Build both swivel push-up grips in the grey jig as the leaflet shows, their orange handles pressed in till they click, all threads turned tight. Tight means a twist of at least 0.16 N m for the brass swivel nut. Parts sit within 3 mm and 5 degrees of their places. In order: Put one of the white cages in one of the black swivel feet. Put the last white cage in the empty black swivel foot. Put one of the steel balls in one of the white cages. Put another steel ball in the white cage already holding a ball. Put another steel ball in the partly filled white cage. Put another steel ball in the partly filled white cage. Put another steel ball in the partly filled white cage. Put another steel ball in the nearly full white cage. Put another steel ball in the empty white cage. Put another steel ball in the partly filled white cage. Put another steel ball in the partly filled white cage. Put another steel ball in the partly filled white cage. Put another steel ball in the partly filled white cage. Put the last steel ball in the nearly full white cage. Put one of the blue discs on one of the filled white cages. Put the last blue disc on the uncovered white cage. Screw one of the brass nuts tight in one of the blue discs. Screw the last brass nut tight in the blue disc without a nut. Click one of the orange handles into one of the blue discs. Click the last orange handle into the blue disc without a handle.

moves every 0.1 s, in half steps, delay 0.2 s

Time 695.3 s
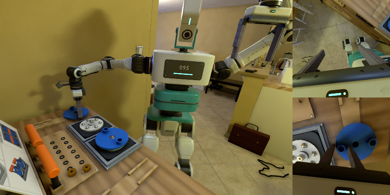C521 R403611439500600500453500588048e435539507 L604507390500600500400500503128e661475424

hold
R500496500
R500474500
R502450496
R520436482e493494493
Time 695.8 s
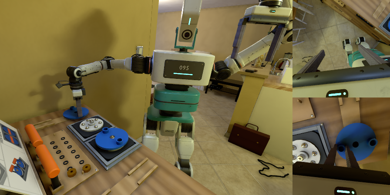C521 R403610439500600500453500588030e435539507 L604507390500600500400500503128e661475424

R538434466
R556454448
R572482436
R579496429e463500453
R579500431e461500441
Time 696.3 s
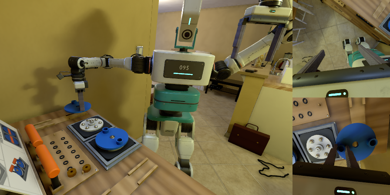C521 R413596430500600500453500588030e432536504 L604507390500600500400500503128e661475424

R574500432e461498437
R572500438
R561498445
R552500454
R538502464
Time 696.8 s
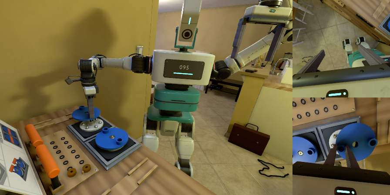C521 R433596412500600501453500588030e421534487 L604507390500600500400500503128e661475424

R527504477
R513504489
hold
hold
hold
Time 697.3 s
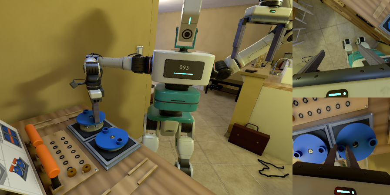C521 R441597405501600500453500588030e417532476 L604507390500600500400500503128e661475424

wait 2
R500502500502500502500
R500514500
R500526500
R498528500
R500522502
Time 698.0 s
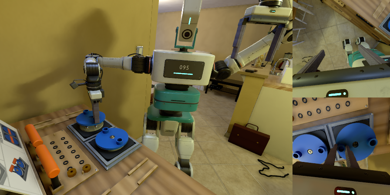C521 R441599405500600501453499588030e416532476 L604507390500600500400500503128e661475424

R500512500e500508502
R500502500500500502500e500510502
R500498500e500504500
Re500500500
hold
